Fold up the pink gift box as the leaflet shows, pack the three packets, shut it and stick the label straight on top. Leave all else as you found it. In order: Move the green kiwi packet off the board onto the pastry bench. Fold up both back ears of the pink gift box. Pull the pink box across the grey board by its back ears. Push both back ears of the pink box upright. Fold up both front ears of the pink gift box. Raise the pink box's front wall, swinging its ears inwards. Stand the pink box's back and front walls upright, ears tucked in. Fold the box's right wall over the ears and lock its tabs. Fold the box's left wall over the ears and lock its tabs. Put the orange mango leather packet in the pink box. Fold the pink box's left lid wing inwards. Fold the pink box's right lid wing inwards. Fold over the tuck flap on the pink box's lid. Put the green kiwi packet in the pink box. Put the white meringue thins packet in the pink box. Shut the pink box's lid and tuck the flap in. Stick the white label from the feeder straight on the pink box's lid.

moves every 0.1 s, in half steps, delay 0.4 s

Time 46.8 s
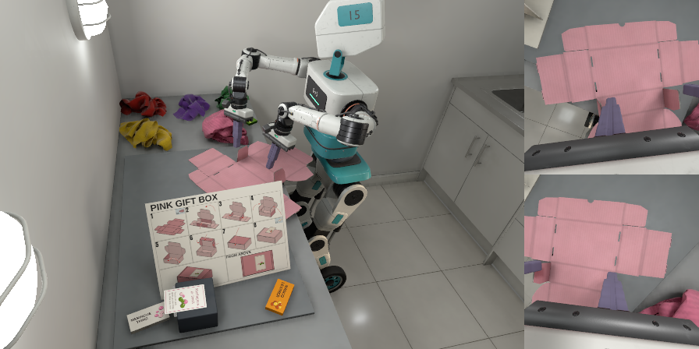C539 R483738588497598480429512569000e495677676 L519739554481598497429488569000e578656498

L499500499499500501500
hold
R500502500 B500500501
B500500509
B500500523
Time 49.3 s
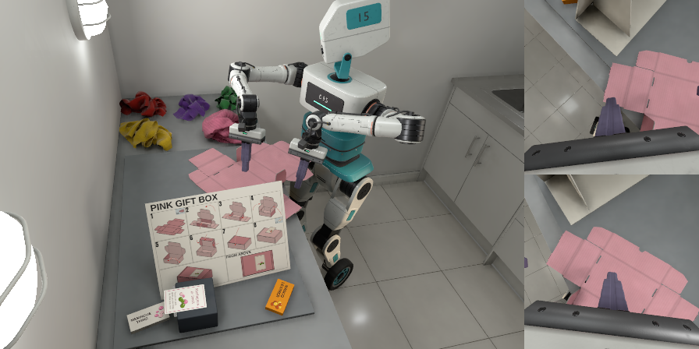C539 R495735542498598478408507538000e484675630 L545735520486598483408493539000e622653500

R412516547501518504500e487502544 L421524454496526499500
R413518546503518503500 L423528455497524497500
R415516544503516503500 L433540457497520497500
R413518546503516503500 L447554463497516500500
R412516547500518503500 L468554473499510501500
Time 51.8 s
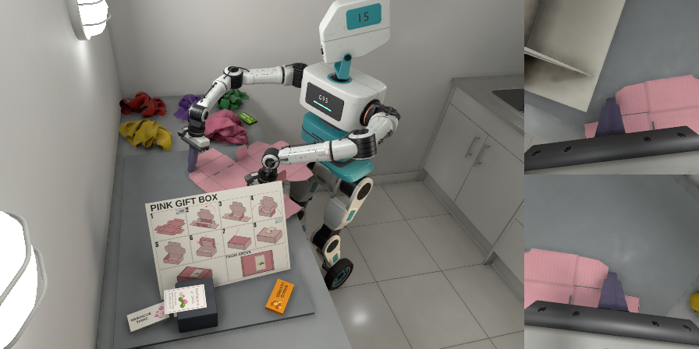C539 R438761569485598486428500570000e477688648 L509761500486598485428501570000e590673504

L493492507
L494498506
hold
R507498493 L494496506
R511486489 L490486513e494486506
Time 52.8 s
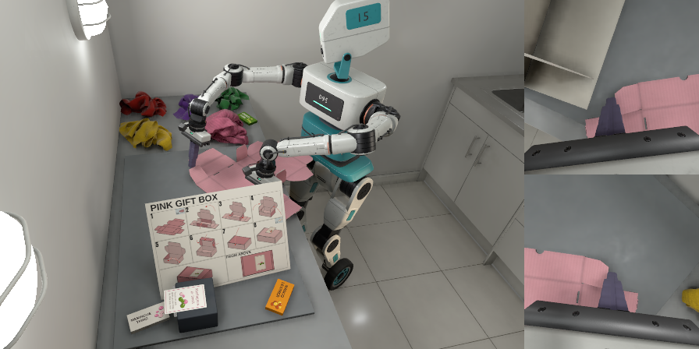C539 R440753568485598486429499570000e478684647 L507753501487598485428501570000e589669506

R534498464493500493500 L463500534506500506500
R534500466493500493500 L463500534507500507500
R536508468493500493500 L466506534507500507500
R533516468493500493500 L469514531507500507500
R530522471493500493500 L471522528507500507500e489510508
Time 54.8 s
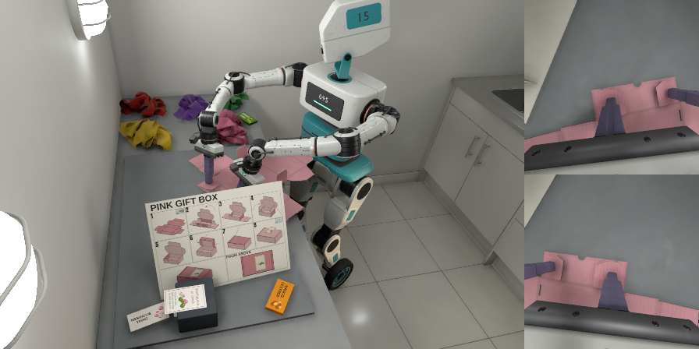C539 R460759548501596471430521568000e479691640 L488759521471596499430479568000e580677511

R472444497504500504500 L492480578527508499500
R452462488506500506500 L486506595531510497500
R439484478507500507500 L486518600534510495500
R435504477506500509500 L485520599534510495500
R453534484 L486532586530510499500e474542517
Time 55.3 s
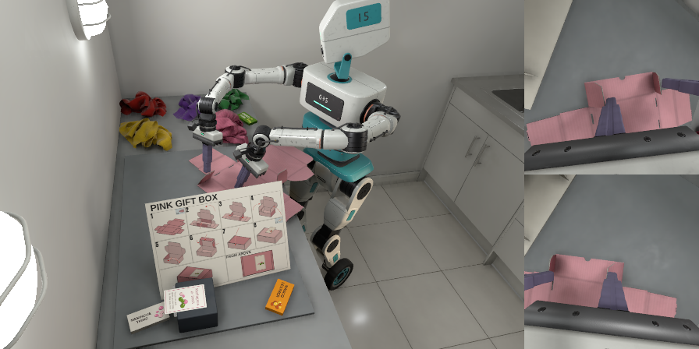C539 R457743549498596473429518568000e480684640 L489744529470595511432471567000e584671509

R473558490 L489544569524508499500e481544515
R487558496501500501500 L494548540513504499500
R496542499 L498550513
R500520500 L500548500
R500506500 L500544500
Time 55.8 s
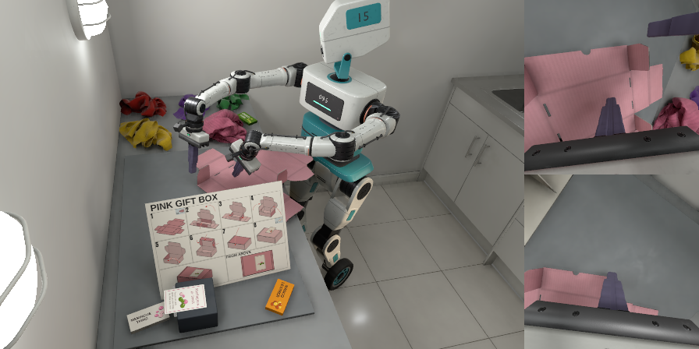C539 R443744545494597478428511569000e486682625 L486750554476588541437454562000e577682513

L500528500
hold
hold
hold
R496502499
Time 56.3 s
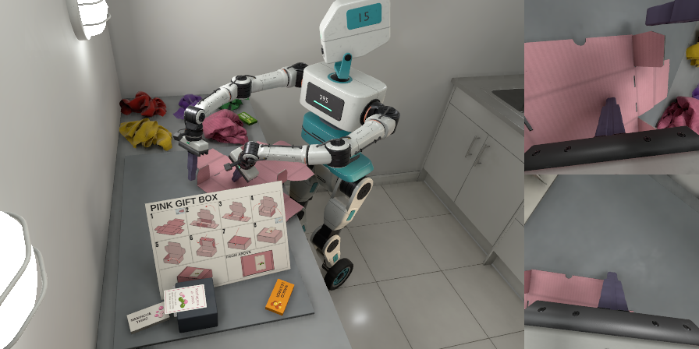C539 R443751545493597478428510569000e487687623 L486760558476586544438451561000e575690515

R493504499 L500526500
hold
R496504499500500500500
hold
R497504500
R500504500
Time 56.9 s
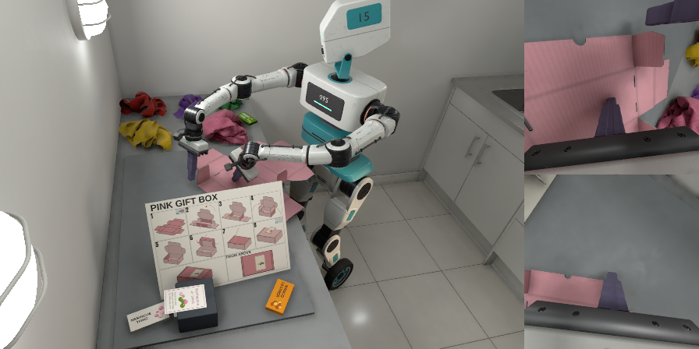C539 R442752545493597478428510569000e487687622 L486760558475586544438451561000e575690515

R508504503500498500500
R517504506
R517500509500498500500
R511494509
R511490511497500500500e484484532
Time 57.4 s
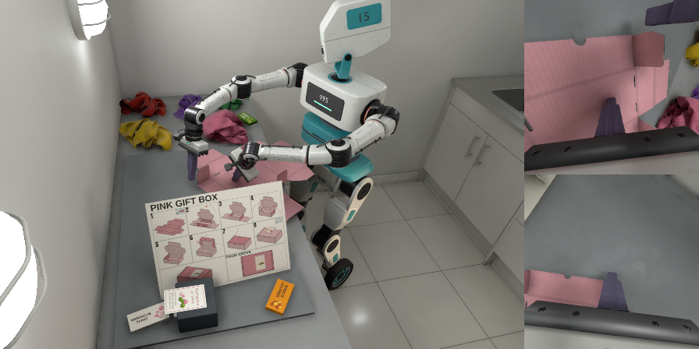C539 R443752545493597478428510569000e487687623 L486760558475586544438451561000e575690515

R514488514e484484538
R515486519499500501500
R518486521499500501500
R522486526499500501500
R525488531499500501500
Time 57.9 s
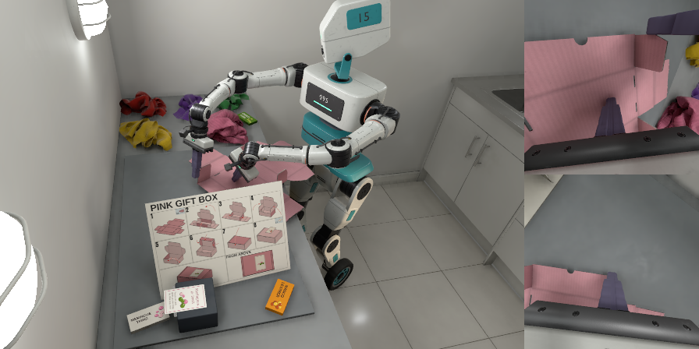C539 R447749547491597476428510568000e483685631 L486760558475586544438451561000e575690515

R529494536499500501500
R531500537499500501500
R532506536500500500500
R529512536500500500500
R528520534499500501500 L500526500500500497500
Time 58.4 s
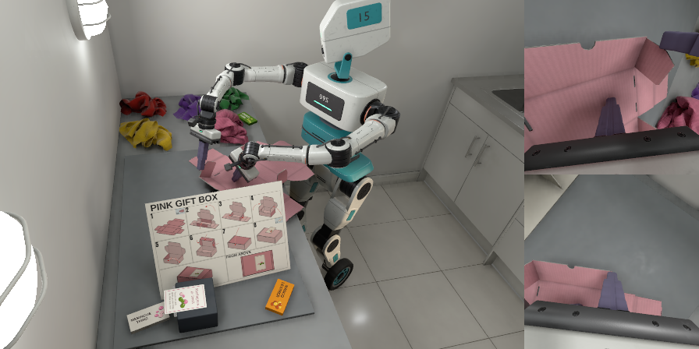C539 R452743552486595471427510568000e479682643 L486760558475586544438451561000e575690515

R527524533499500501500
R522528528500500500500e498502533
R518522524
R524492530506500494500
R534458537509500492500
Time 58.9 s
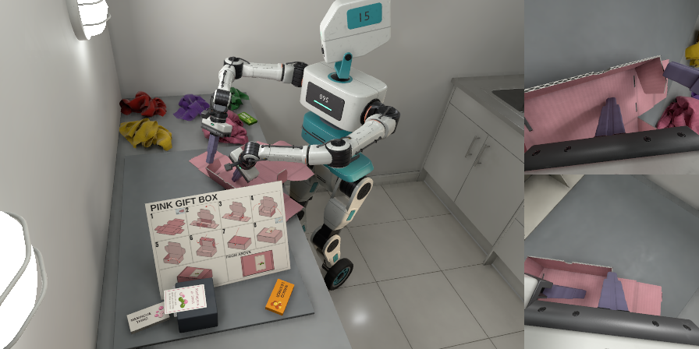C539 R460741561482592466427510568000e476681657 L486760558475586545438451561000e575690515

R549458553510500490500
R560484564511498489500
R563502570511498489500e504492541
R564508571511498489500e505494542
R566512573511498489500e507498544
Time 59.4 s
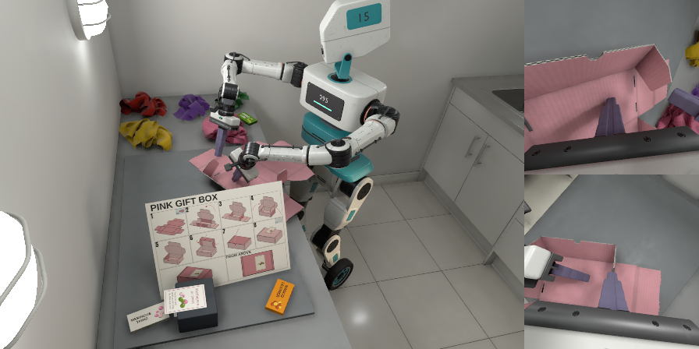C539 R469737570485594469428511568000e476679665 L486760558475586545438451561000e575690515

R564514574511498489500e508502543
R563512573511498489500e510500541
R562518568511498489500
R549542553509500492500
R531568534506500494500
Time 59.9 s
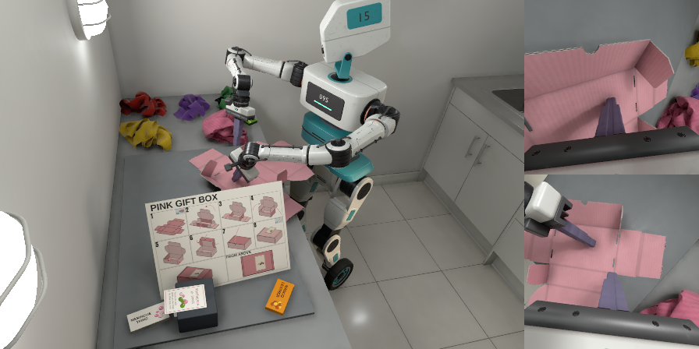C539 R487737590494597478427511568000e478677677 L486760558475586545438451561000e575690515

R513568516
R501552504
R497530500501500499500
hold
hold
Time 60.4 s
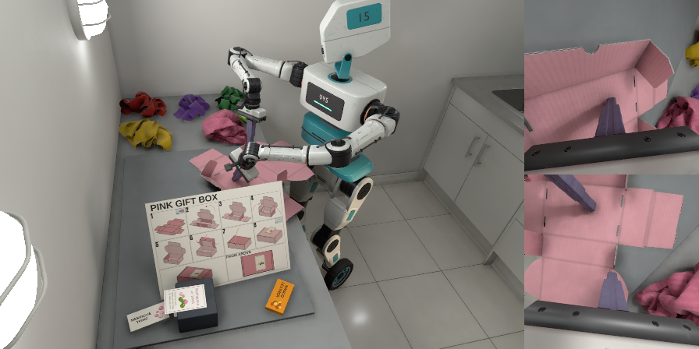C539 R500748604500599485428510568000e480681686 L486760558475586545438451561000e575690515

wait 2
R490504493
R486504489
R487498487503500497500
R489492489504500496500
R486486489506498494500
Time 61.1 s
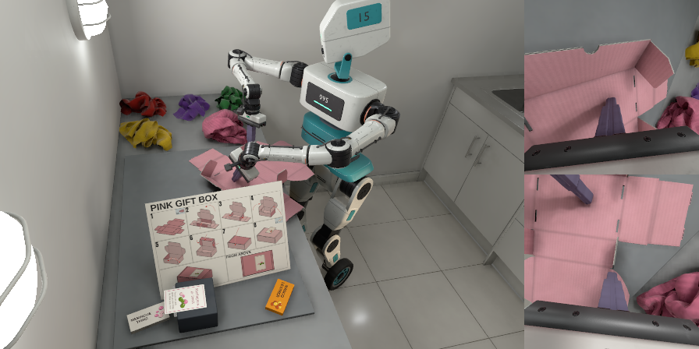C539 R501753604500599485428510568000e479684686 L486760558475586545438451561000e575690515

R483482486507498493500
R479480479509500492500
R475478474509500492500
R469478471509498492500
R465482467510498490500e495482452
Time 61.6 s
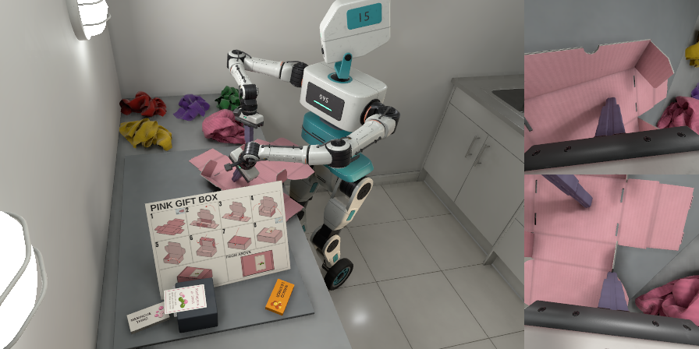C539 R499752602503599488428510568000e478683683 L486760558475586545438451561000e575690515

R462486461511500489500e495488441
R461492460514500489500e496496436
R461500463514498489500e499502434
R462508464514498489500e502506431
R464514466514498489500e506504432
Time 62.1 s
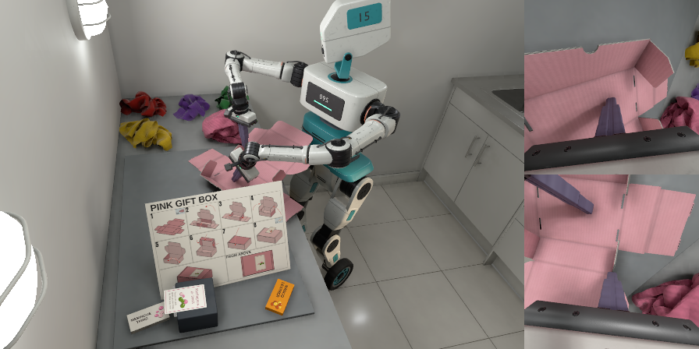C539 R494745598515599500427511568000e477680672 L485760558475586544438451561000e575690515

R466522469513498487500 L501522499
R472528474511498489500 L510508490
R479532481510500493500 L520488475
R490530493 L534458455
R499524501 L537428447499500499500e538450468
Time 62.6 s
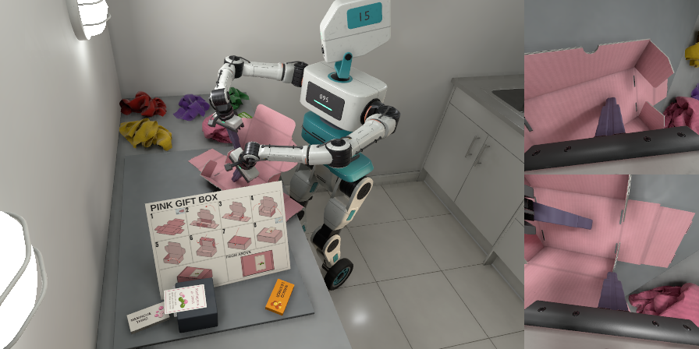C539 R486742588527595514427511568000e477679653 L485760558475586544438450561000e575690515

L529418444487498496500e524434482
R499524501501500499500 L520424441476496490500e508430500
L516426439469494486500
L516436434466494486500
L525464425466494486500
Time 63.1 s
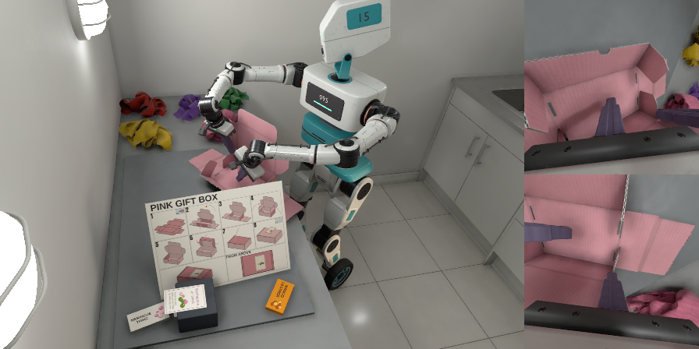C539 R481743584533592520428511568000e479681643 L492751550476587544437452561000e581685509

L533494420466494486500
L532510430472496488500e510476502
L525514448480498491500e508484500
L512510472490498496500e503492500
L503506492
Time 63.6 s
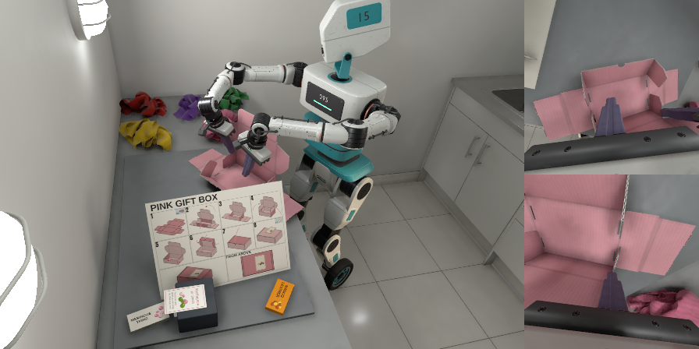C539 R481743584533592520428511568000e479681642 L498733532484597517430477568000e583667511

hold
hold
hold
hold
L494504500
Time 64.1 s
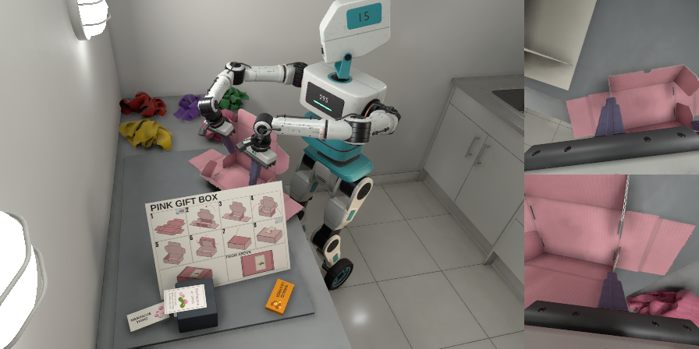C539 R481743584533592520428511568000e479681642 L504735521490599501427492568000e585664511

L493504499
L493504499
hold
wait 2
L499516499
L501528499
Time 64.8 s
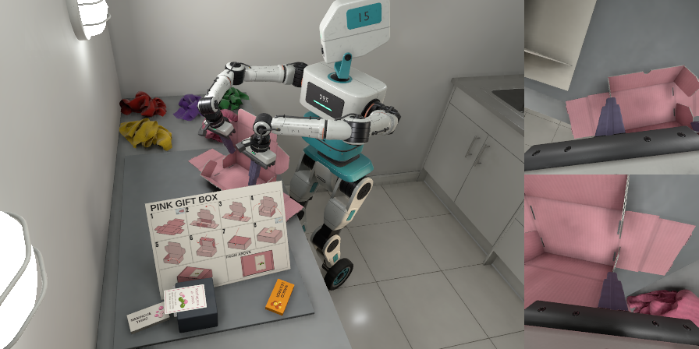C539 R481743584533592520428511568000e479681642 L503735521490599501427492568000e584664511

L504526501
L507516507503498500500
L514516517506500500500
L520520523506500500500
L524524524506500500500
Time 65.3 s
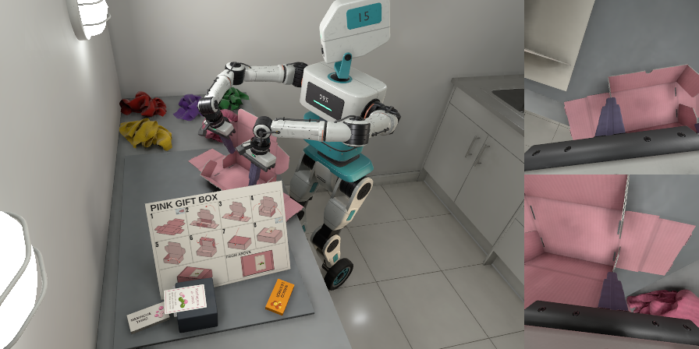C539 R481743584533592520428511568000e479681642 L504739521490599501427492568000e584665510

L524528524506500500500
L522528523507500499500
L520530520507500499500e517506489
L518532519507500501500e517504489
L517534517506500500500e514512489
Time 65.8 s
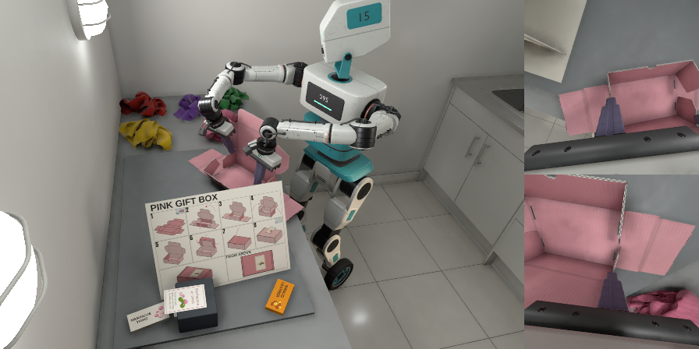C539 R481743584533592520428511568000e479681642 L509741526488599505427488568000e589666507

L513534513504500499500e509514492
L508530509504500499500
L503522503
L504524504
hold
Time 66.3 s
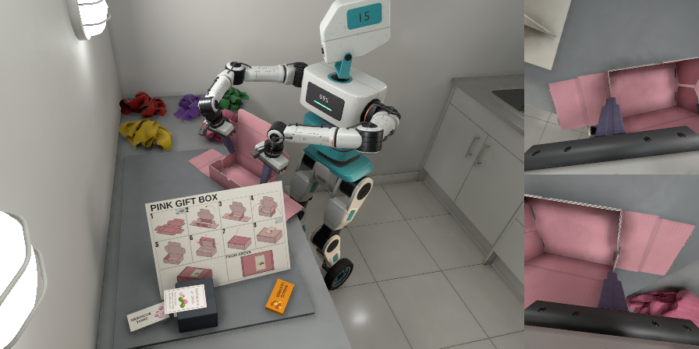C539 R481743584533592520428511568000e479681642 L515746533487599511428483567000e594667504

hold
hold
R494504497500500508540
R489484491498500516500
R476476479494500517500
R466480466494500517500
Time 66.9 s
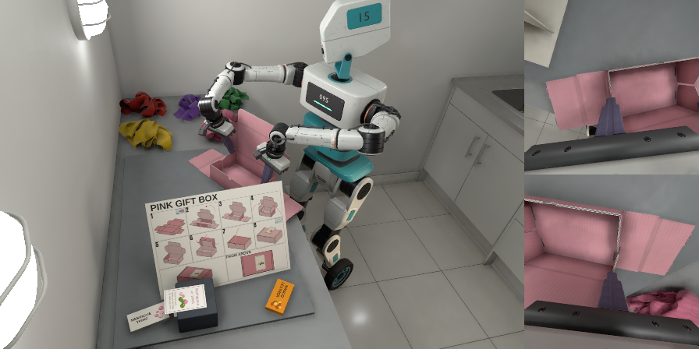C539 R481743584533592520428511568000e479681642 L515747534485598511428482567000e595668503

R462488459494500517500
R464498460496500516500
R475528474498500510500
R490560490e500522497
R499574499e497524506
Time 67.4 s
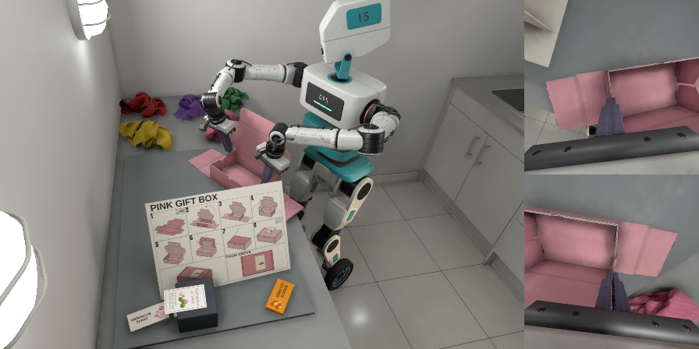C539 R477739580522596517427504568015e480677641 L515747534486598511428482567000e595668503

R499572499 L503522503
R500560497 L501516501
R500546497500500500460 L497512500
R500536497 L497510500
R501530499
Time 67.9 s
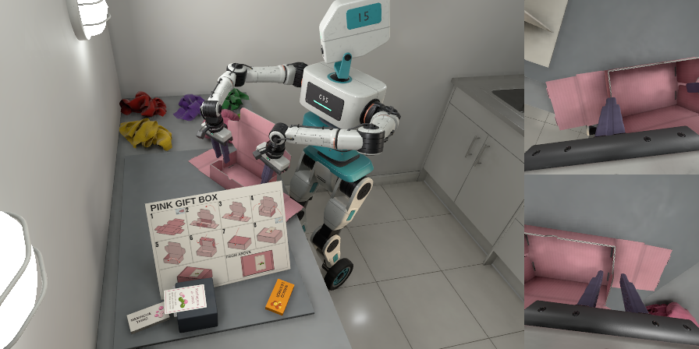C539 R472749574514598516427500568040e481680636 L515747534486598511428482567000e595668503

R501522499
R500518500500500500500
hold
hold
hold
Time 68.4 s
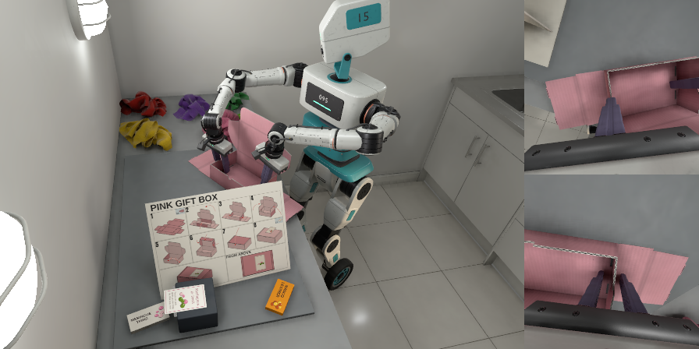C539 R472760574514598515427500568028e481686636 L515747534487598512428482567000e594668503

L493510504
L489508508
L491490506
L501472496499500499530
L526462475496500499500
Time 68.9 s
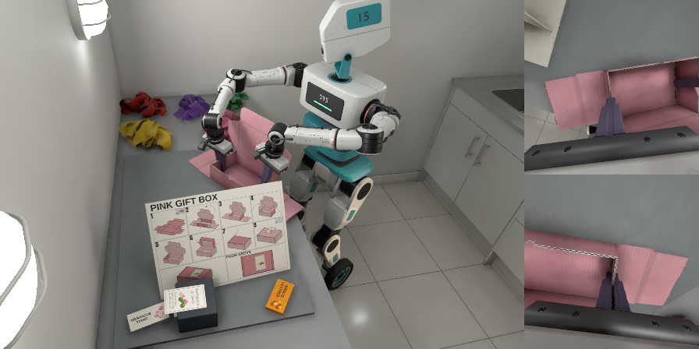C539 R472760574514598515426500567002e481686636 L515747534487598512428482567000e594668503

L553466454492500497500e555472482
L567478440490500498500e568476478
L571492436489500497500e572488477
L567510431487500496500e564500479
L560524427489498494500e558508482
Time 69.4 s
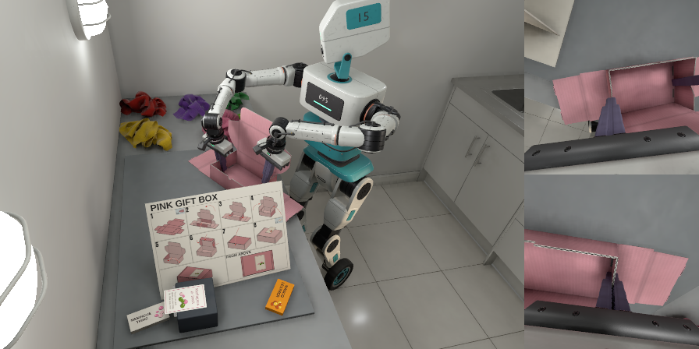C539 R472760574514598515426500567002e481686636 L518740532488599509428485567000e596666503

L556536426490498496500e552514485
L552542427489500497500e551516486
L546552433489500497500
L539560445490500496500
L522558468
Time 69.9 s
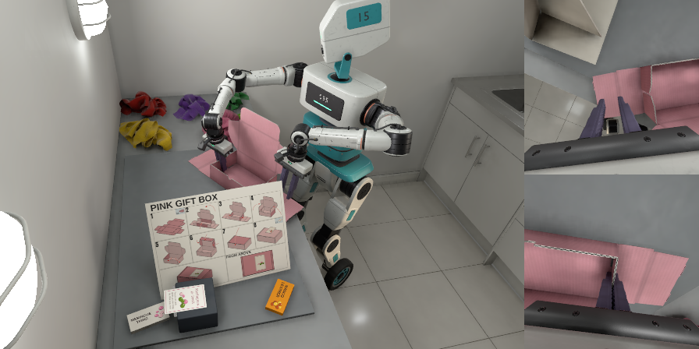C539 R472760574514598515426500568002e481686636 L536741513490599499427493568030e614663497

L506548489
L499528499
L497510500
hold
hold
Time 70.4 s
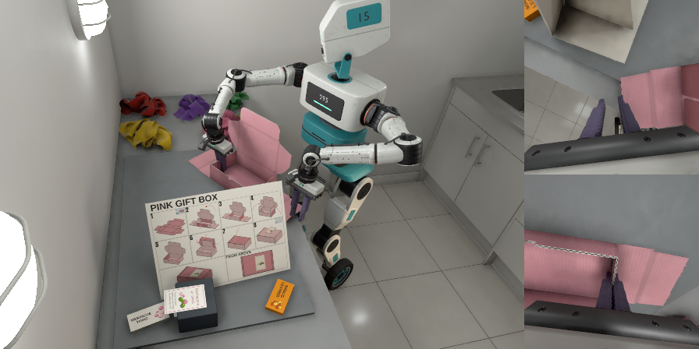C539 R472760574514598515426500568002e481686636 L546756500492599491427500568030e624669494

hold
hold
L499500499
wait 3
L497518497
L496532499
L490528504
L487510510
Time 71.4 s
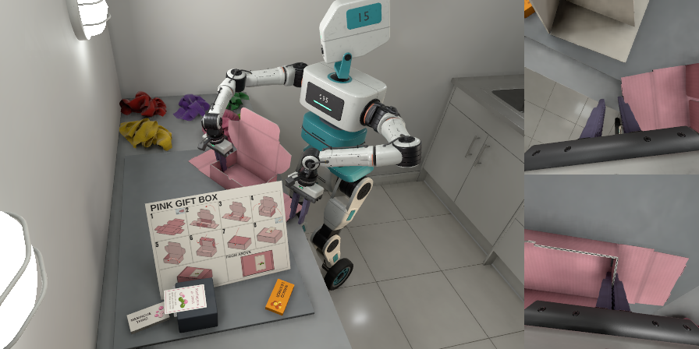C539 R472760574514598515426500568002e481686636 L546758500492599491427500568030e623671494

L487490510e487488504
L486476511503502503500
L481466515514502514500
R500518500 L476466518524502524500
L473470521529502530500
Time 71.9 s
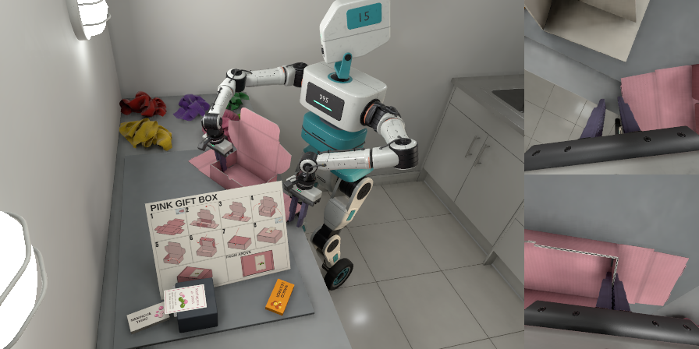C539 R472760574514598515426500568002e481686636 L546762500493599490426501568029e621673494

L471476525532504530500
L471490525532504530500
L471508525531504526500
L472526522525502520500
L464540529521502513500
